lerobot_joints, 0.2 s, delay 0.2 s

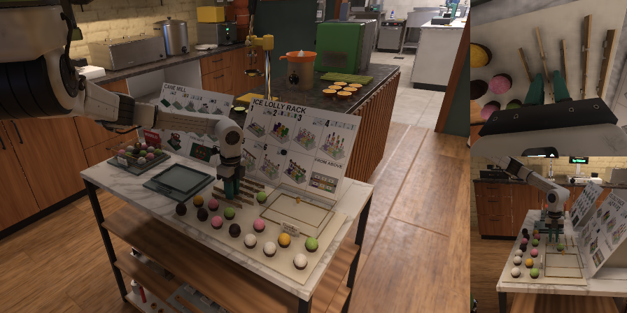R joints -61 64 103 76 -67 -73 55, 801 131 844, 0 0 -100, 97 24 0, 22. Torso joints 548. Base. Camera 279 -555 1450, 55 69 -47, 77 -64 -4
{"j1.pos": -60.8, "j2.pos": 64.2, "j3.pos": 102.5, "j4.pos": 75.5, "j5.pos": -67.0, "j6.pos": -72.8, "j7.pos": 55.2, "grip.pos": 23, "t1.pos": 547.5, "forward.pos": 0.0, "left.pos": 0.0, "turn_left.pos": 0.0}

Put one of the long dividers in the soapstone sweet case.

{"j1.pos": -60.8, "j2.pos": 64.3, "j3.pos": 102.5, "j4.pos": 75.5, "j5.pos": -67.0, "j6.pos": -72.8, "j7.pos": 55.2, "grip.pos": 0, "t1.pos": 547.6, "forward.pos": 0.2, "left.pos": 0.1, "turn_left.pos": 0.0}
